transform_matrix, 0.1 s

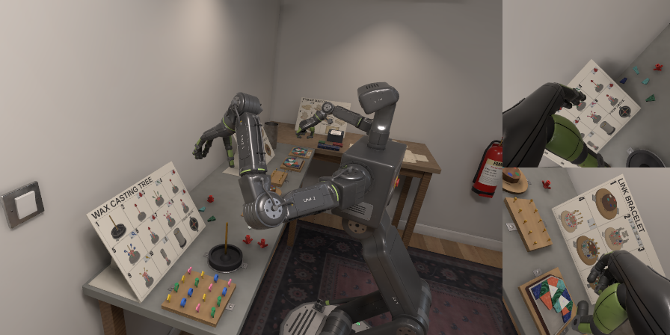R 493 -509 198, 18 -18 -97, 74 67 1, 18, tips 17 24 106, 17 70 108, 6 43 74, -10 40 66, -22 39 59. L 425 391 360, 1 0 -100, -100 -1 -1, 96, tips 15 12 123, 21 -106 124, 4 -106 125, -13 -107 122, -28 -104 102. Base. Camera -143 1110 736, 47 -78 -40, -84 -54 7
right matrix: -0.649 0.740 0.177 0.493 0.718 0.673 -0.177 -0.509 -0.250 0.012 -0.968 0.198; gripper: 0.018; thumb: 0.017 0.024 0.106; index: 0.017 0.070 0.108; middle: 0.006 0.043 0.074; ring: -0.010 0.040 0.066; little: -0.022 0.039 0.059
left matrix: 0.007 -1.000 0.012 0.425 -1.000 -0.007 0.002 0.391 -0.002 -0.012 -1.000 0.360; gripper: 0.096; thumb: 0.015 0.012 0.123; index: 0.021 -0.106 0.124; middle: 0.004 -0.106 0.125; ring: -0.013 -0.107 0.122; little: -0.028 -0.104 0.102
base: 0.000 0.000 0.000

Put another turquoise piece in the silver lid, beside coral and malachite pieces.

right matrix: -0.649 0.740 0.176 0.492 0.718 0.673 -0.177 -0.509 -0.249 0.011 -0.968 0.198; gripper: 0.017; index: 0.017 0.069 0.108; little: -0.021 0.040 0.059
base: 0.000 0.001 0.033
